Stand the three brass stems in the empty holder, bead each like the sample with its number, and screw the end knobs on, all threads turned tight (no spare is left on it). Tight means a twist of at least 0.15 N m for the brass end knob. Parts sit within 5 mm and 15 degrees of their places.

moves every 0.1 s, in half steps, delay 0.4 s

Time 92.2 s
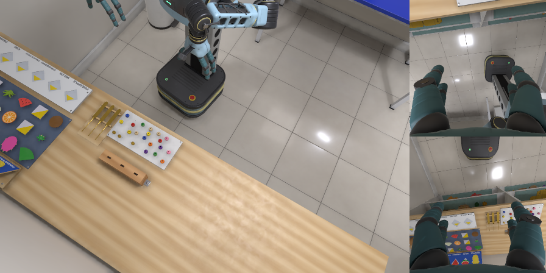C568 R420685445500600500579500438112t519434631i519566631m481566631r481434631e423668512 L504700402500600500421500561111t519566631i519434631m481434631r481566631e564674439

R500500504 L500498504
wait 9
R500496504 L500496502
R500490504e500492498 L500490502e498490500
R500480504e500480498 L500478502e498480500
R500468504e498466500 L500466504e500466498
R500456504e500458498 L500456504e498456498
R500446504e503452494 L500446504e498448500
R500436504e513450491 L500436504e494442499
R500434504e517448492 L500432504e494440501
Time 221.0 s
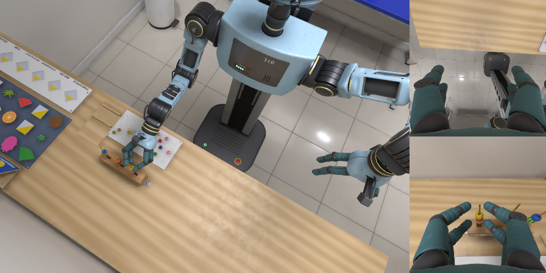C568 R450732315458554427413500550021t519481631i519518631m481519631r481481631e493740417 L597657287500600500411500546111t519566631i519434631m481434631r481566631e649631334

R523548583525464491500
R528552596517470494500
R533556606506476497500
R533562606498482500500
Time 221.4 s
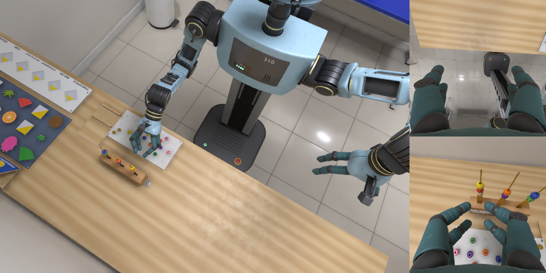C568 R456737330473565429406499535021t519481631i519519631m481519631r481481631e492740430 L597656287500600500411500546111t519566631i519434631m481434631r481566631e649631334

R530564598496486502500
R521562569496492502500
R510558539
R502542514
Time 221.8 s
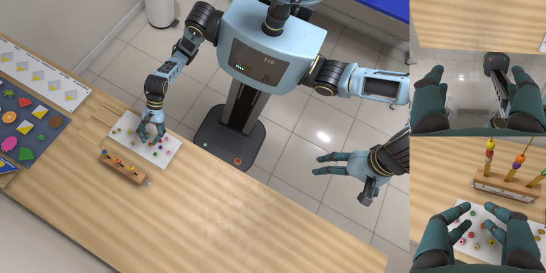C568 R462748348488571431402500518021t519481631i519519631m481519631r481480631e495736453 L597656287500600500411500546111t519566631i519434631m481434631r481566631e649631334

R502526504
hold
R500504502
hold
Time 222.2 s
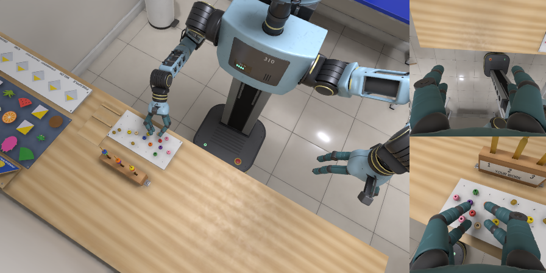C568 R465758357490570429401500514021t519481631i519519631m481519631r481480631e503731464 L597656287500600500411500546111t519566631i519434631m481434631r481566631e649631334

hold
R500500502
hold
hold
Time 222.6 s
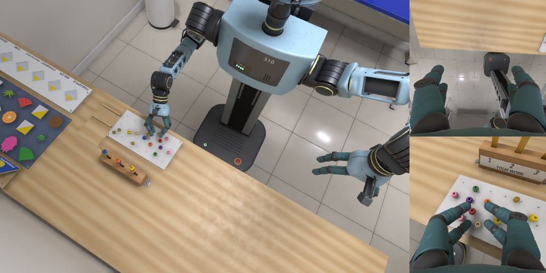C568 R465759357490570429401500514021t519481631i519519631m481519631r481480631e503731464 L597656287500600500411500546111t519566631i519434631m481434631r481566631e649631334

R502506504488498501500
R503512508478498502500
R503518510470498503500
R503520512469500505500
R499520508477500504500
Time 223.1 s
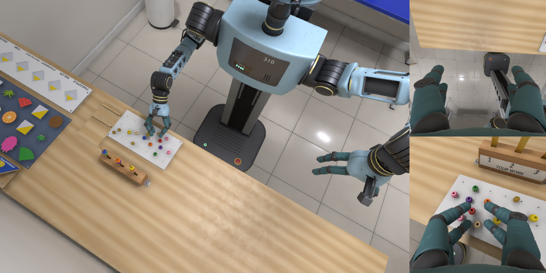C568 R465759357490569428401500514021t519481631i519519631m481519631r481480631e503731465 L597656287500600500411500546111t519566631i519434631m481434631r481566631e649631334

R500518504
hold
hold
hold
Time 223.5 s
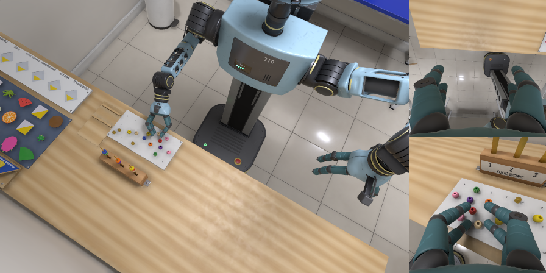C568 R465762358489556418401500513021t519481631i519519631m481519631r481480631e507727471 L597656287500600500411500546111t519566631i519434631m481434631r481566631e649631334

Rt500505500i500495500m500496500r500505500
hold
Rt500505500i500495500m500495500
Rt500505500i500495500m500495500r500505500
R498500500t500505500i500495500m500495500r500505500
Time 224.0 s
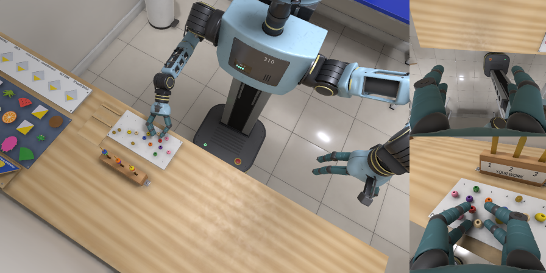C568 R465763358489554417401500513020t519482631i519518631m481519631r481481631e506727471 L597656287500600500411500546111t519566631i519434631m481434631r481566631e649631334

Rt500505500i500495500m500500499r500505500
Rt500505500i500495500m500501500r500500499
Rt500505500i500495500r500500499
Rt500504500i500495500
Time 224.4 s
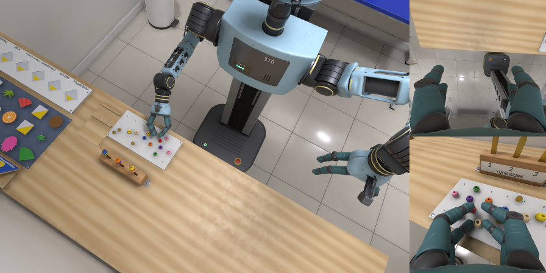C568 R465763358489554417401500513007t519489631i519512631m481515631r481485632e506727471 L597656287500600500411500546111t519566631i519434631m481434631r481566631e649631334

Rt500502499i500496498m500494498r500508498
Rt500506496i500489494m500487495r500515495
Rt500501498i500496497m500494498r500507498
Rt500501499i500497498
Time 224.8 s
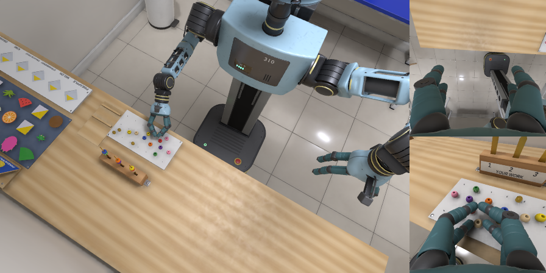C568 R465763357489554417401500513000t519493631i519508631m481516631r481485631e506727471 L597656287500600500411500546111t519566631i519434631m481434631r481566631e649631334

R500500502
hold
hold
R502500502
hold
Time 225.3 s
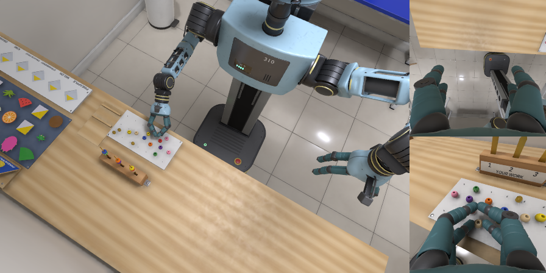C568 R465763358489554417401500513000t519493630i519506630m481515631r481487631e506727471 L597656287500600500411500546111t519566631i519434631m481434631r481566631e649631334

R502500504
hold
R502496502
R500492502
R500488502
R500488502
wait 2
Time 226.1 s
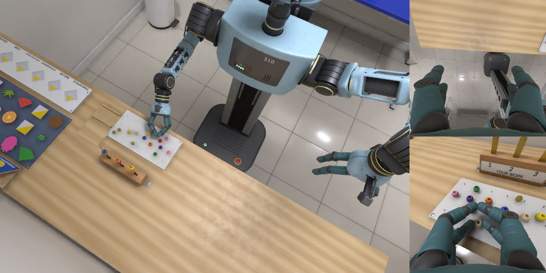C568 R465763358489554417401500513000t519493630i519506630m481515631r481487631e507727471 L597656287500600500411500546111t519566631i519434631m481434631r481566631e649631334

hold
hold
R498474500500502500500
R493450493500504500500
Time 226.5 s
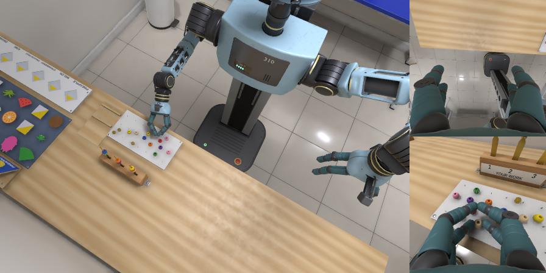C568 R465762358489554417401500513000t519493630i519506630m481515631r481487631e507727471 L597656287500600500411500546111t519566631i519434631m481434631r481566631e649631334

R476424475498512500500
R458414457498518500500
R444406440500526500500
R437406433500530500500
R435406429500532500500
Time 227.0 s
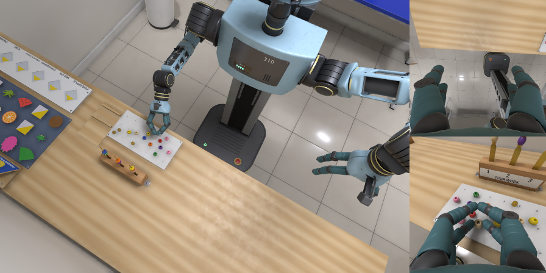C568 R464757357488554417401500514000t519493630i519506630m481515631r481487631e507727471 L597656287500600500411500546111t519566631i519434631m481434631r481566631e649631334

R435406431500532502500e444536367
R435406431500532502500
R435406431498530502500
R437418427498524500500
